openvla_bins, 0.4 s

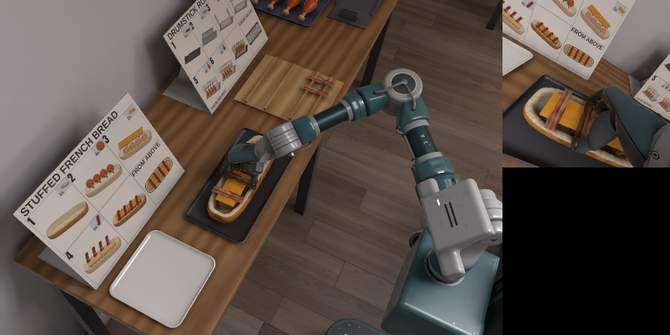R -36 32 1379, -10 69 72, -87 -40 27, 58, tips 15 -1 124, 15 100 125, 7 45 63, -10 43 56, -22 42 51. Base. Camera 1212, 3 -58 -82

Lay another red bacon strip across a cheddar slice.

128 128 128 128 128 128 164 128 125 128 128 132 127 128 128 128 128 128 128 128 128 128 128 128 128
